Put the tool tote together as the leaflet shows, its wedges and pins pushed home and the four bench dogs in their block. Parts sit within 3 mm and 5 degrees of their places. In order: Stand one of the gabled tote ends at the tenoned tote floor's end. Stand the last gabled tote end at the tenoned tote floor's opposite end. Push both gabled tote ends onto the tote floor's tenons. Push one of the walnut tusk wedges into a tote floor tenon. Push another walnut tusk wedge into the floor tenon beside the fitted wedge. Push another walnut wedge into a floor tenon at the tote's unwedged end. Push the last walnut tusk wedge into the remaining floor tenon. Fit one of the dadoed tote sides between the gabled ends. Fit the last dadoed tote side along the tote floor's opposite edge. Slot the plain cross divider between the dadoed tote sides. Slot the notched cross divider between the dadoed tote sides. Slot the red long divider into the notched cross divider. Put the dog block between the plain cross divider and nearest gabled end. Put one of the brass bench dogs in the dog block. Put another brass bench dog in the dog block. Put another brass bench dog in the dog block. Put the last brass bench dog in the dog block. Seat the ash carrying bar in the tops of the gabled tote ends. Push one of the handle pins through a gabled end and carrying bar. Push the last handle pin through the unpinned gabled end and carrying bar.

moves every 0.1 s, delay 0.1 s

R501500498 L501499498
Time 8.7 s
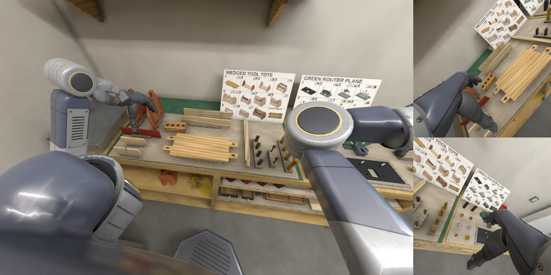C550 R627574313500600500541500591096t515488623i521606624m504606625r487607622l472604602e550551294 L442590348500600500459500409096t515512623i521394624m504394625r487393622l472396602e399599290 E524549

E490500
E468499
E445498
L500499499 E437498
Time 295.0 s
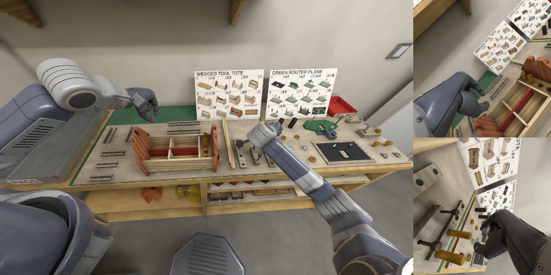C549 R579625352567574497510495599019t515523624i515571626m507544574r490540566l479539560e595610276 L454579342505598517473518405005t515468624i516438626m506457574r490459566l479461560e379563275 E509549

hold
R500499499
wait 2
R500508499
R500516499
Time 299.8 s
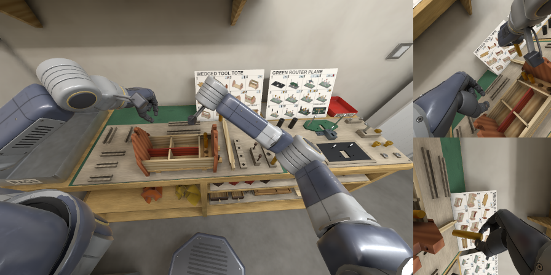C549 R513591373555574539447495585007t516531624i516559625m507545563r489543556l478542551e565584305 L454579342505598517473518405005t515468624i516438626m506457574r490459566l479461560e380563274 E509549

R465499481500491501500
R483500467500495500500
R497501455
R504502449500499500500 L502499498500500500500
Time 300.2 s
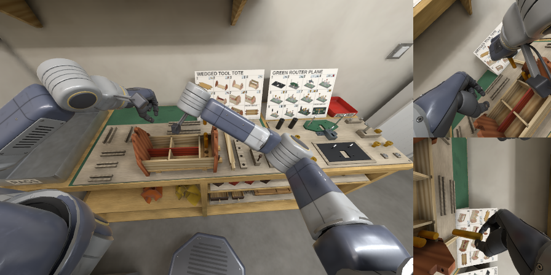C549 R497591365550574545436495577007t516531624i516559625m507545563r489543556l478542551e558584305 L454580342505598517473517405005t515468624i516438626m506457574r490459566l479461560e380563274 E509549

R505505452e506511496
R505511462e505510496
R504522476e504516493
R502536489e508522490
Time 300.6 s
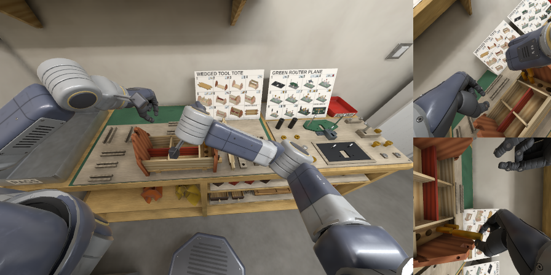C549 R498594346549574547435495576007t516531624i516559625m507545563r489543556l478542551e560589304 L454579342505598517473517405005t515468624i516438626m506457574r490459566l479461560e380563275 E509549

R501539497e509521489 L501499499
R502531499e507516491
R501519498e505510494
R501508498
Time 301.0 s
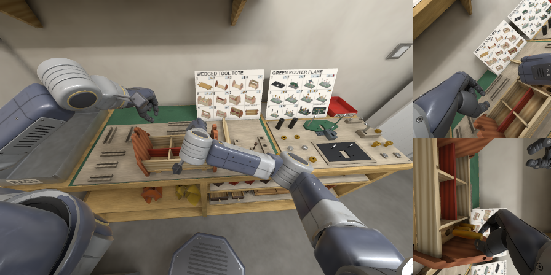C549 R499609344549574546436495577007t516531624i516559625m507545563r489543556l478542551e563598299 L454579342505598517473517405005t515468624i516438626m506457574r490459566l479461560e380563274 E509549

hold
hold
hold
R501500498
